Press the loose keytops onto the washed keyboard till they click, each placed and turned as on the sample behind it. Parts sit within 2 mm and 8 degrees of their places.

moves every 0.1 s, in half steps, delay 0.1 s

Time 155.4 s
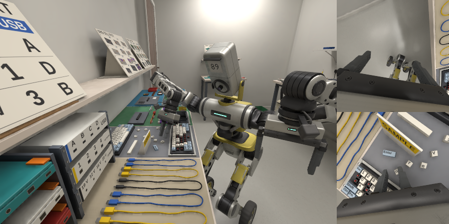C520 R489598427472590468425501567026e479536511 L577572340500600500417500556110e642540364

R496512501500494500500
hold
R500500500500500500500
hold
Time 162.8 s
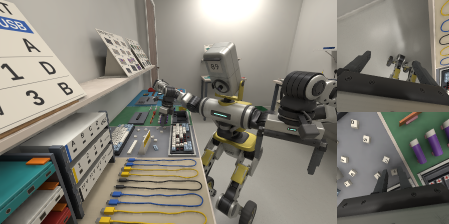C520 R487601471478597508532500595026e479552536 L577572340500600500417500556110e642540364

hold
R500500500
hold
R500502500500502500500
R500512500500504500500
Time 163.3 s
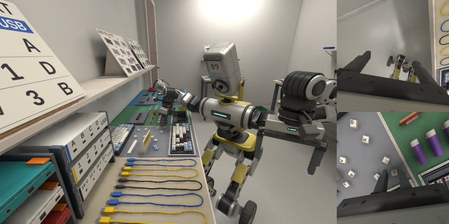C520 R487601471477597508532500595026e479552535 L577572340500600500417500556110e642540364

R500520500500504500500
R501520502
R501514502
R500508500
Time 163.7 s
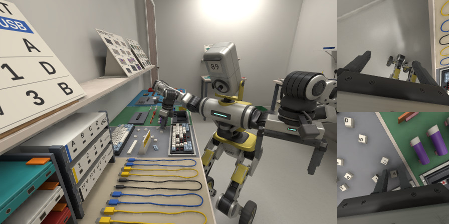C520 R487605471478597509535500594026e479553535 L577572340500600500417500556110e642540364

R499502498500500500489
R500500500
R500498500500500500497
R500488500
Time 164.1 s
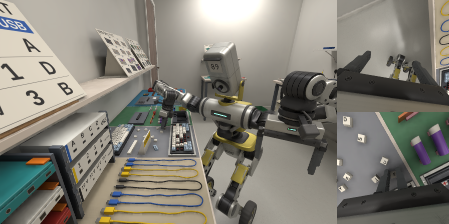C520 R487606471478597509535500594017e478553535 L577572340500600500417500556110e642540364

R499476498500498500500
R502468493500484500500
R504466483500468500500
R509470464500450500500e503474482
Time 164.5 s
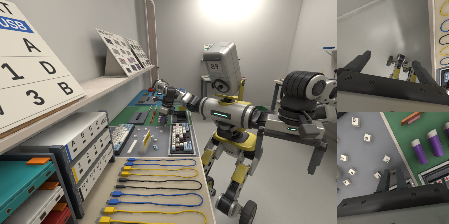C520 R487600470477597507526500596017e479552535 L577572340500600500417500556110e642540364

R515474443500434500500e500466469
R523476424500424500500e496464451
R528480412500416500500e495464441
R533486402499410498500e495470434
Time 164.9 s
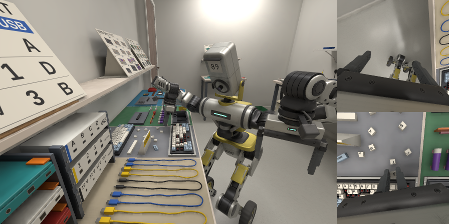C520 R492594453477597493467499594017e479543524 L577572340500600500417500556110e642540364

R538488396499408498500e491478424
R539492394499408498500e490486420
R541498399498410501500e492494418
R537502407497418500500e494500424
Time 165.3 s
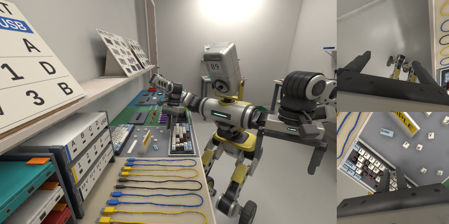C520 R500592433486597481419500558017e477539511 L577572340500600500417500556110e642540364

R535506417499426498500
R529510432499440498500
R522514448498456501500
R511514473498476501500
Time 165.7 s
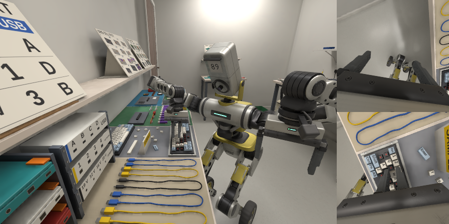C520 R507594415498597477400500507017e476541493 L577572340500600500417500556110e642540364

R504514492
hold
hold
hold
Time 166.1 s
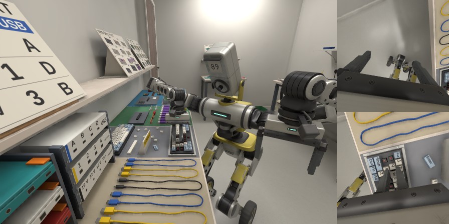C520 R508596414499597476400500504017e476542491 L577572340500600500417500556110e642540364

R498508501500498500500
R498516501
R498518501
R500512500
R500506500
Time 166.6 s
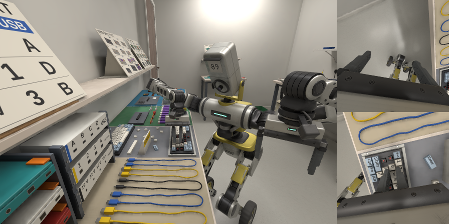C520 R508599414499597476400500503017e475543491 L577572340500600500417500556110e642540364

R500502500500500500505
hold
hold
hold
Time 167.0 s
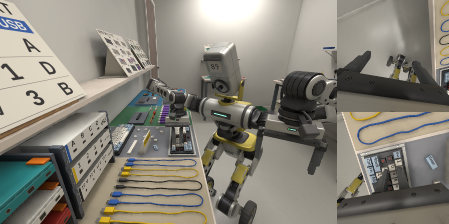C520 R508599414499597476400500503022e475543491 L577572340500600500417500556110e642540364

hold
R500490500
R500484500
R500488500
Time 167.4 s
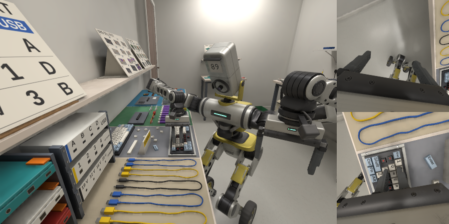C520 R508598414499597476400500503022e475543491 L577572340500600500417500556110e642540364

hold
hold
R500500500500500500478
hold
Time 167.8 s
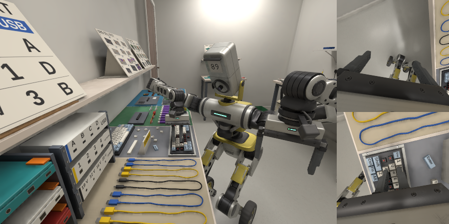C520 R508597414499597476400500503021e475543492 L577572340500600500417500556110e642540364

hold
hold
R500502500
R500510500
R501520502
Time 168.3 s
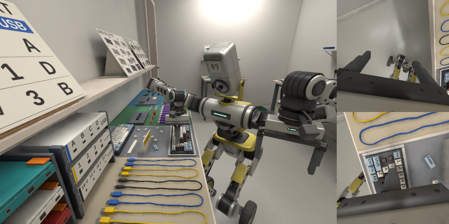C520 R508597414499597476400500503000e475543492 L577572340500600500417500556110e642540364

R500524503
R500524503
R500524503
R500524503
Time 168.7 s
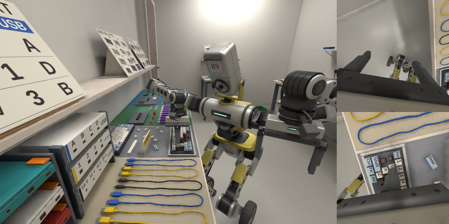C520 R508600414499597475400499503000e475544492 L577572341500600500417500556110e642540364

hold
hold
R500502503
R500482503503498497526
R495468509499498498500
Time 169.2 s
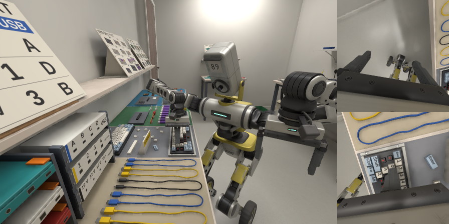C520 R508599415499597476400500503001e475544492 L577573340500600501417500556110e642540364

R489466522e503488531
R477478545496496501500
R463488568496494501500
R451500588494492499500
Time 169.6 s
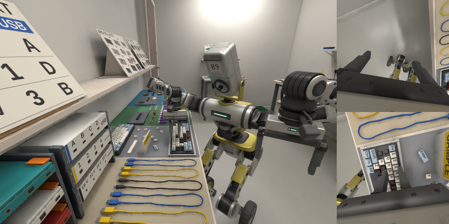C520 R504593422500596474400500500026e475543499 L577572340500600501417500556110e642540364

R447510599494490499500
R445520603494490499500
R447528599496492501500
R454530585497492500500
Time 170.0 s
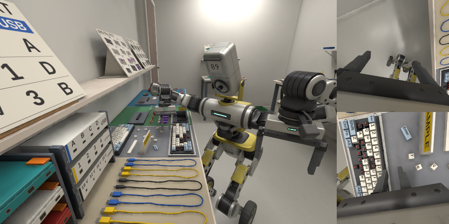C520 R492596443502595469400500493026e473556526 L577572340500600501417500556110e642540364

R465526568499494498500
R481520539
R492512512
R497506500501500502500
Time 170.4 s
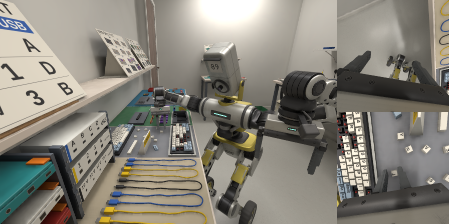C520 R486601456504595468401501490026e478569542 L577572341500600500417500556110e642540364

hold
hold
R502510499500498500500
R503520500500496500500
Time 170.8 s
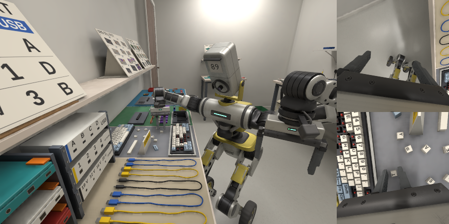C520 R486602455503595468401500489026e478569542 L577572340500600500417500556110e642540364

R501520502
R500514500
hold
R500502500500500500489
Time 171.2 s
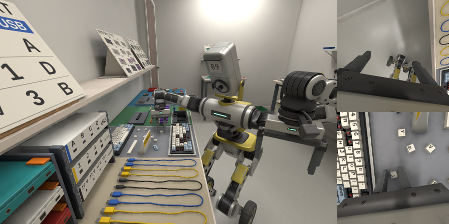C520 R486605455504595468401500488026e479570543 L577572340500600500417500556110e642540364

hold
R500500500500500500497
hold
R500498500
R500488500
R500476500500498500500
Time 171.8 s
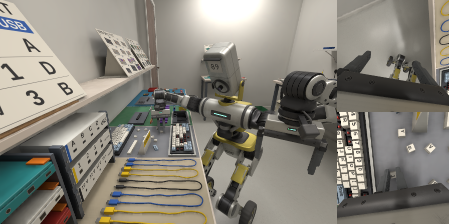C520 R486605456504595468401500488016e478570543 L577572340500600500417500556110e642540364

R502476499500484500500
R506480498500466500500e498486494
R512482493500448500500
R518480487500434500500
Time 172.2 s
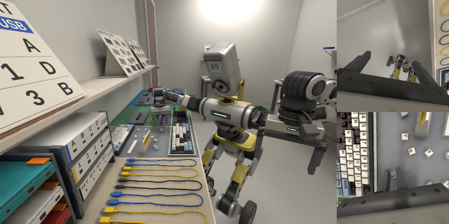C520 R486600455508595469403500475016e478568542 L577572340500600500417500556110e642540364

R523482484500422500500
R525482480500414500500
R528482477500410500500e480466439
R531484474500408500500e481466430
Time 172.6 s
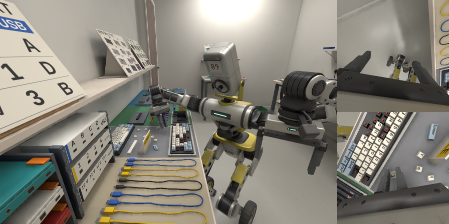C520 R492596451526595480439500421017e473561530 L577572340500600500417500556110e642540364

R531484474500406500500e482470422
R531488474500404500500e485474416
R529490473499404498500e490478412
R528492471499406498500e495482410
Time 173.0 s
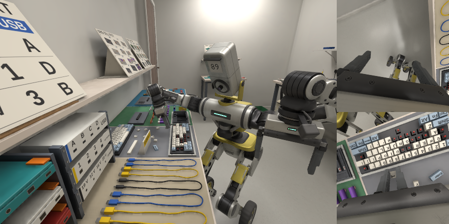C520 R499593445532595503507500400016e470555511 L577572340500600500417500556110e642540364

R527494473500406500500e500486409
R524496472498406501500e505490412
R522500474497408500500e514478423
R519502476500412500500e527456439
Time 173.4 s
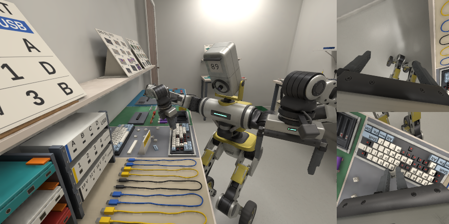C520 R504591440525595521565500424016e470553496 L577572340500600500417500556110e642540364

R515504477500420500500e532450450
R512508480500428500500e524472457
R508512485500442500500e512496464
R508516488500456500500e505506472
